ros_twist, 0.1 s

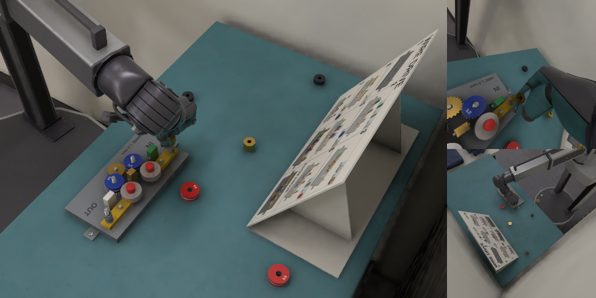R 690 45 72, 0 0 -100, -53 85 0, 3, tips 15 32 121, 16 64 122, 6 34 82, -8 30 75, -17 31 66. Base. Camera 1230 -417 890, -41 48 -77, 75 66 1

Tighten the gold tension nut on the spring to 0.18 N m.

twist: {linear: {x: -0.003, y: 0.000, z: 0.002}, angular: {x: 0.00, y: 0.00, z: -0.85}}
gripper: {position: 0.000}
thumb: {thumb_x: 0.000, thumb_y: 0.000, thumb_z: 0.000}
index: {index_x: 0.000, index_y: 0.000, index_z: 0.000}
middle: {middle_x: 0.001, middle_y: 0.000, middle_z: -0.010}
ring: {ring_x: 0.000, ring_y: 0.000, ring_z: 0.000}
little: {little_x: 0.000, little_y: -0.004, little_z: -0.011}
cmd_vel: {linear: {x: 0.000, y: 0.000}, angular: {z: 0.00}}
